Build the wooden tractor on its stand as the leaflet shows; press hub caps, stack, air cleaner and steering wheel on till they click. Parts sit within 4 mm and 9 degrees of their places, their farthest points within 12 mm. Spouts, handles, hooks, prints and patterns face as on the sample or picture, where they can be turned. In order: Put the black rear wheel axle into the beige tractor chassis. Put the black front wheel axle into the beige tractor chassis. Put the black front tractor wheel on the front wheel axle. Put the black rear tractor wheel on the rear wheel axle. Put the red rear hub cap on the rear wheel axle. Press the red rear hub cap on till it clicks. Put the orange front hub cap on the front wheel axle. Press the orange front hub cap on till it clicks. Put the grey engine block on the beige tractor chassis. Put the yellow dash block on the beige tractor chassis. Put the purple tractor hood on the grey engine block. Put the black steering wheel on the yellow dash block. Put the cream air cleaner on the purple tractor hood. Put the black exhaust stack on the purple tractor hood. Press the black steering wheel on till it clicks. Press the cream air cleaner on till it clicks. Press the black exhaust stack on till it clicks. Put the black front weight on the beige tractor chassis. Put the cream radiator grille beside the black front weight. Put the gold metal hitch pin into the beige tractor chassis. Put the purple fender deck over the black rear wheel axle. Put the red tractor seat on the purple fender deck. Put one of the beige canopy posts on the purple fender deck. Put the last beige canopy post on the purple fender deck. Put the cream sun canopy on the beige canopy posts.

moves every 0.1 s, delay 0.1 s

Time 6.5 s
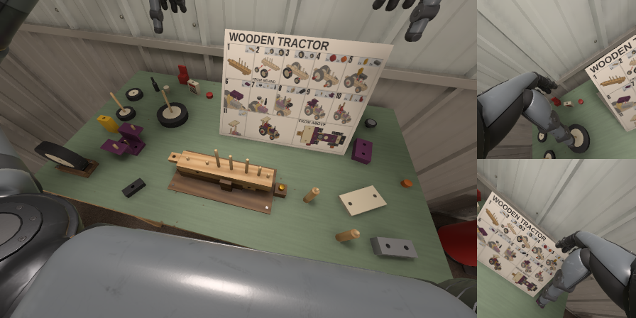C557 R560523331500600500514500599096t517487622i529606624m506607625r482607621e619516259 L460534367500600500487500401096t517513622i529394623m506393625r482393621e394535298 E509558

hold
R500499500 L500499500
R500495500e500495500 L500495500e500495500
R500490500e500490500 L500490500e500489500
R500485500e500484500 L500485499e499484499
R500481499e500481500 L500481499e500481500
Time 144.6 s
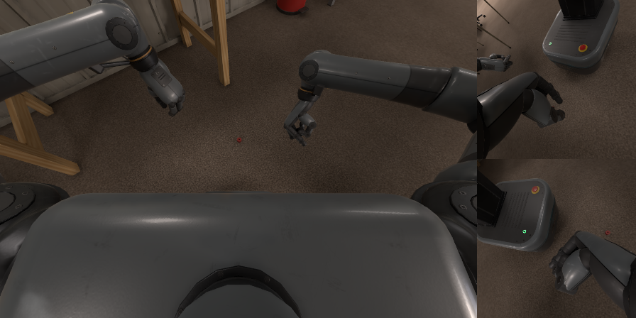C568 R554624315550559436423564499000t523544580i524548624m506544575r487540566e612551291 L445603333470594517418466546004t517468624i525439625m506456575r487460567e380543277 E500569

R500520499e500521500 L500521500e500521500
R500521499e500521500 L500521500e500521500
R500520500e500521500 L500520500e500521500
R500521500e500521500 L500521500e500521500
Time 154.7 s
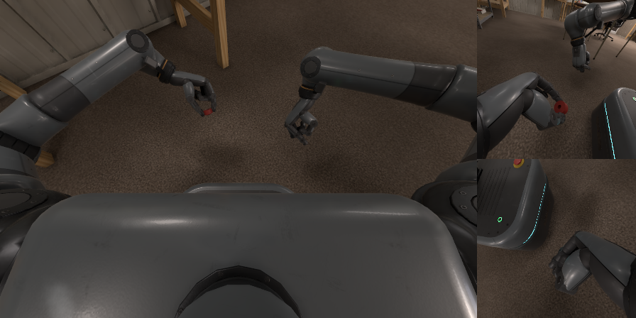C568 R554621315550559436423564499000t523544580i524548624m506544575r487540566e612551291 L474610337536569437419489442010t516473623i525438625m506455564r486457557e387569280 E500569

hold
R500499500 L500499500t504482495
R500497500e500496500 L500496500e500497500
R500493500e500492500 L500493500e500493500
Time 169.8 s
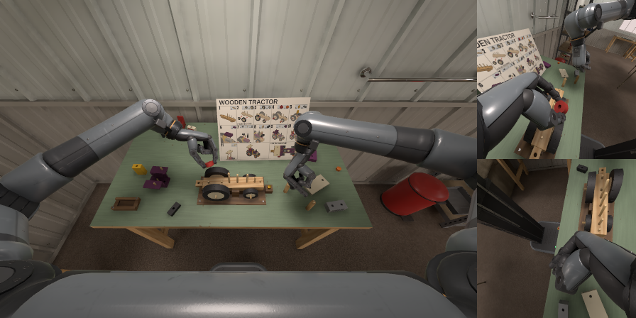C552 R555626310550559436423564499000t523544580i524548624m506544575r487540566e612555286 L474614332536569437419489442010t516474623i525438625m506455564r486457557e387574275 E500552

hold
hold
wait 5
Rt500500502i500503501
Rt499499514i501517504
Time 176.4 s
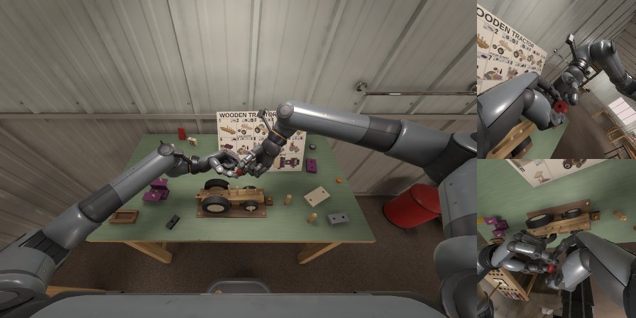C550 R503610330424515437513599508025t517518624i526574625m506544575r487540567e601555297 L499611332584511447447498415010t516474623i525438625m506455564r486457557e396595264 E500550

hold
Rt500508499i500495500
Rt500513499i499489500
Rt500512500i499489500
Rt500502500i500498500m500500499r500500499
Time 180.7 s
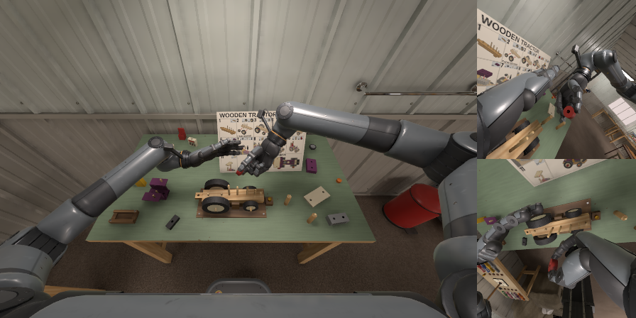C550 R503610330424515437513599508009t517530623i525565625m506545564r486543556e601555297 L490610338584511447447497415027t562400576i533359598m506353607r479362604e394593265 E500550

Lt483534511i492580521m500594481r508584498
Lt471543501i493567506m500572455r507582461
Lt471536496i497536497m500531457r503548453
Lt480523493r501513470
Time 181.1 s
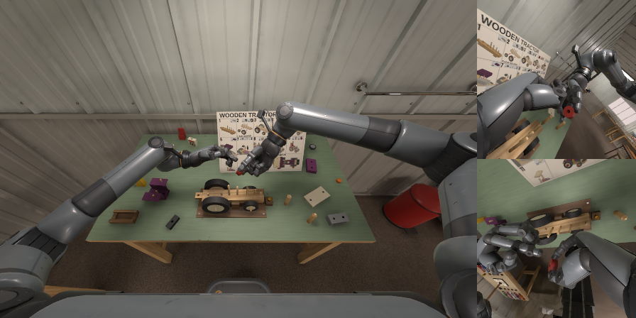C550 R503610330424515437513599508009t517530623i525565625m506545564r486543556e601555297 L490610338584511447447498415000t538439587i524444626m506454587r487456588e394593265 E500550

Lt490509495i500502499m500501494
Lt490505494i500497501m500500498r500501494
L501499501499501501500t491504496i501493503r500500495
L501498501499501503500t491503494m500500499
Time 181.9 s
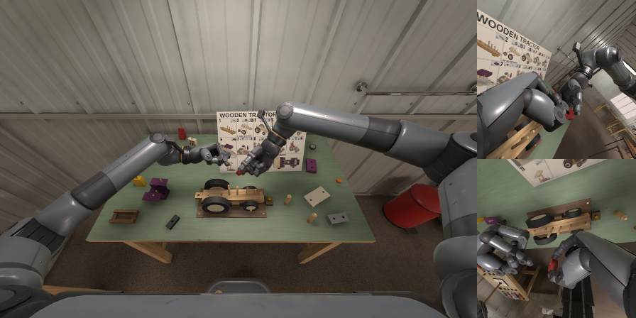C550 R503610330424515437513599508009t517530623i525565625m506545564r486543556e601555297 L491609339580516443444490418000t534455586i523465618m506456575r487460567e394589270 E500550

L494505517496505517500t493505496i501487506
L489511521496504517500t494504497i501486506
L485518525497504517500t494505496
R502499501 L481525528498503517500i501485506
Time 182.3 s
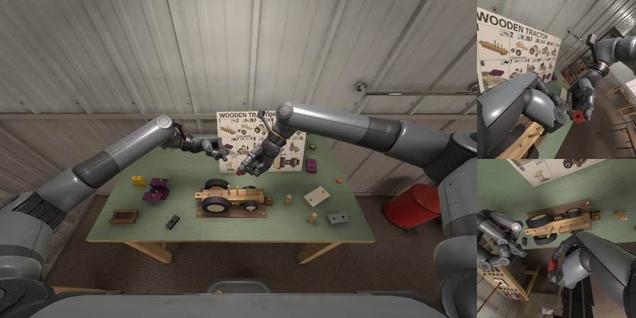C550 R503610330424515437513599508009t517530623i525565625m506545564r486543556e601555297 L488611346571530436443470423000t534457585i522466618m506456575r487460567e395581280 E500550

R503499503 L480530527498503518500t495505496i501485506
R505499504 L480534523497504518500i501485506
R505498500499501500500 L484538516497505517500i501484506
R506495493498504499500 L488542509497505516500t495505495e524497519
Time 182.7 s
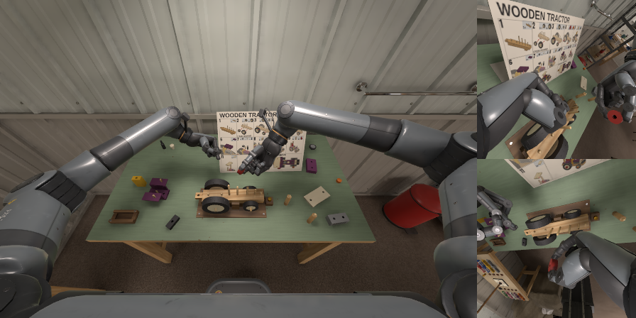C550 R504609331424515437513599508009t517530623i525565625m506545564r486543556e601555297 L479624356558543430449453428000t535457585i522465618m506456575r487460567e403577291 E500550

R505493483497507499500 L492545500496506516500
R504492473496511500500 L495546493496507515500t495504496
R502496468495513500500 L498546488496508514500t495505495
R499503468494514500500 L500542487496507513500
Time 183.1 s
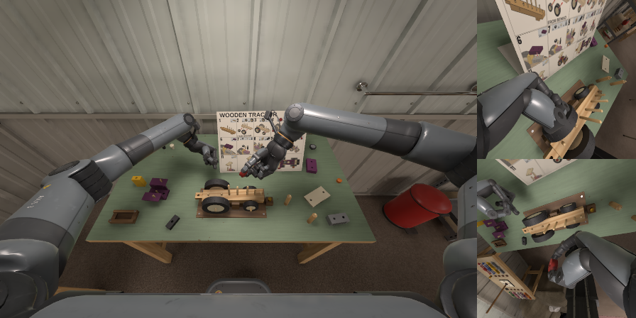C550 R505607325418513445514599502009t517530623i525565625m506545564r486543556e608552291 L474643357541549423455437437000t535457585i522465618m506456575r487460567e415578297 E500550

R494512470493514501500e514494483 L500533489497506510500
R489520473493514501500e509500488 L500522493498504506500t495504496
R485527476493514502500 L499512497499502503500t494504496
R482534478493514503500 L500505499
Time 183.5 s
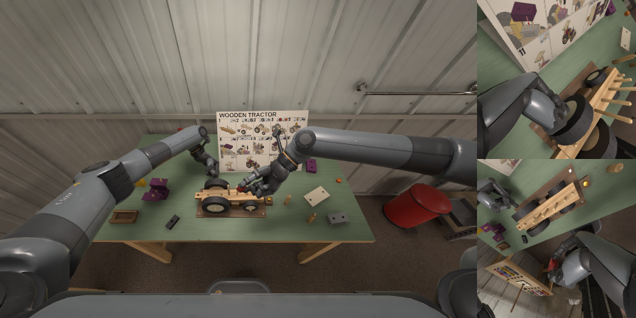C550 R502613312407507465512599489009t517530623i525565625m506545564r486543556e614552283 L473659352526549417460427444000t532460582i523455623m506456575r487460567e426582300 E500550

R480538482494515503500 L500501499t498503498i501493502
R480539487496515502500 Li501493502
R480541492497515501500 Lt499502498i500495502
R479544498499516501500 Lt498500498i500498501
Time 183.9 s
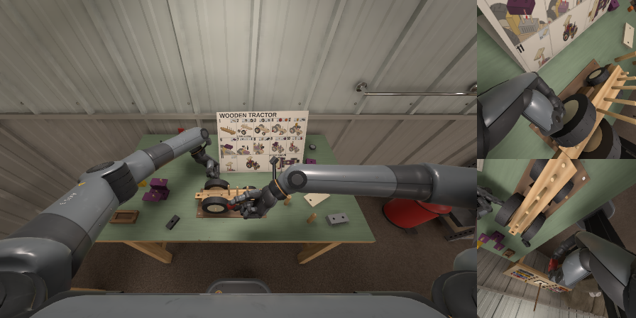C550 R495627306402501483505598479009t517530623i525565625m506545564r486543556e613560283 L473659352525549417460427444000t529459582i524452624m506456575r487460567e425582300 E500550

R480542502500515500500
R482535504501513500500e489538496 Lt497499498i500502499
R484531505501511499500e493555476
R485532506502511499500e492569457 Lt498498498
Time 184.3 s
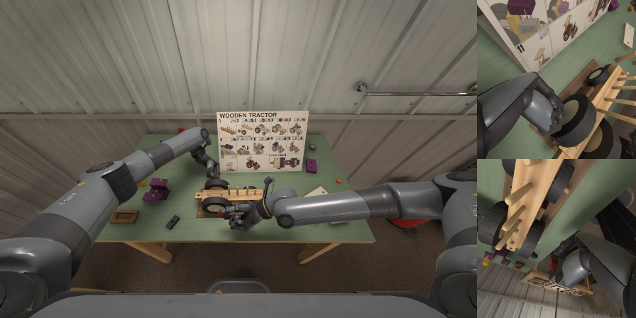C550 R485645306400500505499597478009t517530623i525565625m506545564r486543556e607578282 L473659352525549417460427444000t526459582i523453624m506456575r487460567e425582300 E500550

R486533509502512498500e485572446 Lt499499499i500497501
R489530509501511498500e481558451 Lt500499499i500497501
R493521507501508498500e483536466
R496513504501505498500 Lt500499498
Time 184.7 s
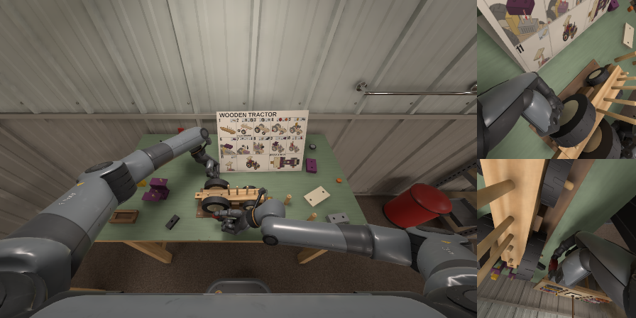C550 R479655309402501518497598479009t517530623i525565625m506545564r486543556e602598268 L473659352525549417460427444000t525458581i523453624m506456575r487460567e425582300 E500550

hold
Lt500499498
hold
hold
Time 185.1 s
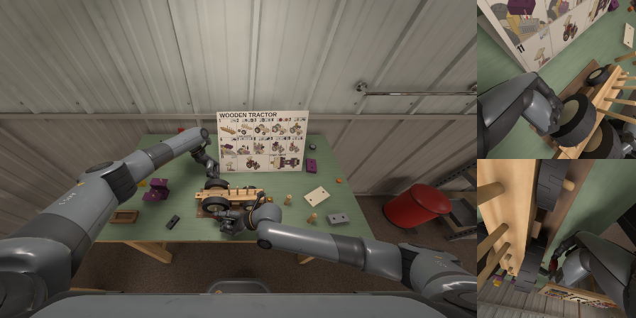C550 R478659310402502522498598480009t517530623i525565625m506545564r486543556e599603263 L473659352525549417460427444000t525458581i523453624m506456575r487460567e425582300 E500550

hold
hold
L500500499i500499500
L501500497500500501500
L501500495i500498500
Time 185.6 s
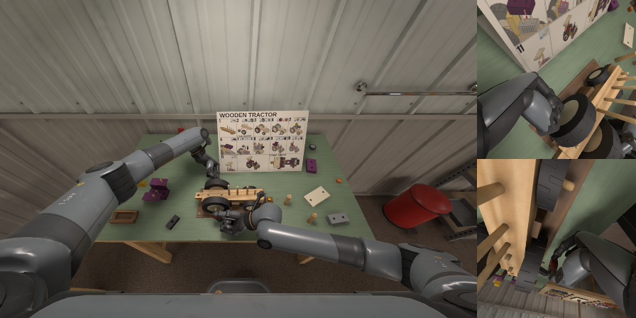C550 R478659310402502522498598480009t517530623i525565625m506545564r486543556e599603263 L473659352525549417460427444000t525458581i523454624m506456575r487460567e425582300 E500550

L500500495
L500500496
L500500497
L500500498
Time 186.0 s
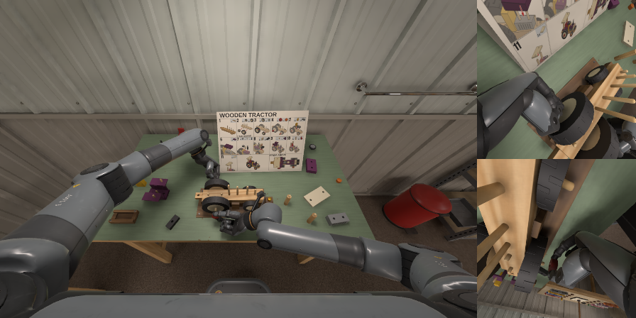C550 R478659310402502522498598480009t517530623i525565625m506545564r486543556e599603263 L473659350525550417461427444000t525458581i523454623m506456575r487460567e423582299 E500550

hold
hold
hold
hold
hold
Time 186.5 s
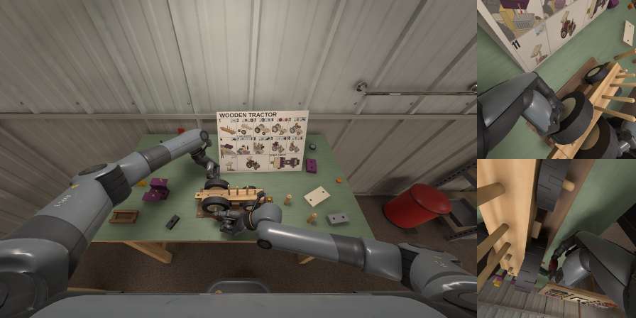C550 R478659310402502522498598480009t517530623i525565625m506545564r486543556e599603263 L473659350525550417461427444000t525458581i523454623m506456575r487460567e422582299 E500550

R500500501499501500500
R500499503e498503498
R500499505497501501500e497503499
R500499507496501501500e497502501
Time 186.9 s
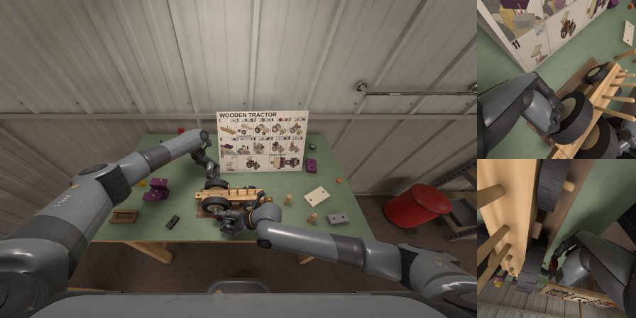C550 R478659311403502523498598480009t517530623i525565625m506545564r486543556e599603262 L473659350525550417461427444000t525458581i523454623m506456575r487460567e422582299 E500550

R500499508e496502501
R500499507499500500500e496503500
R500500505e496504498
R500500504t503510497i499489496m500500499e496504497
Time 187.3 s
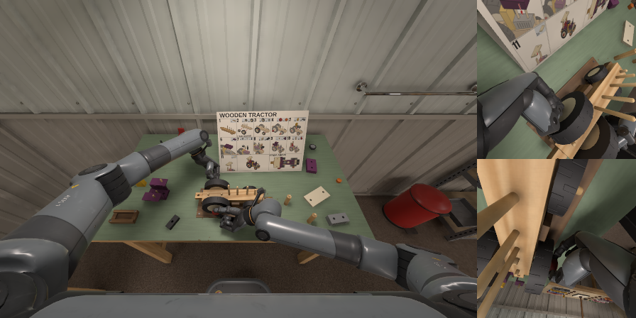C550 R478658314403502523497597476009t517530623i525565625m506545564r486543556e597605262 L473659350525550417461427444000t525458581i523454623m506456575r487460567e422582299 E500550

Rt502505499i499493498e497504496
R500500501
Re498503496
Rt502507498
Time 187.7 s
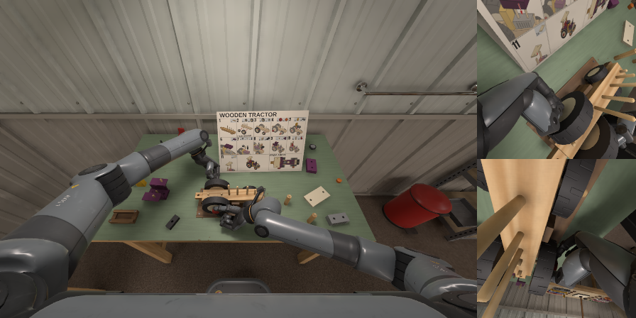C550 R478658315403502523497597476010t517528623i525565624m506545563r486543556e596606261 L473659350525550417461427444000t525458581i523454623m506456575r487460567e422582299 E500550

R500500500
hold
hold
R500500499t501504499i500497499
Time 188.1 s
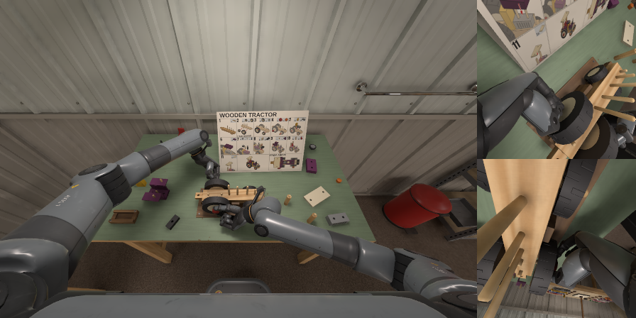C550 R478658315403502523497597476010t517528623i525566625m506545563r486543556e596606260 L473659350525550417461427444000t525458581i523454623m506456575r487460567e422582299 E500550

Rt500500501i500499500e498504494
Rt500499500i500501500
Rt500499500i500502500
Rt500498500i500502500
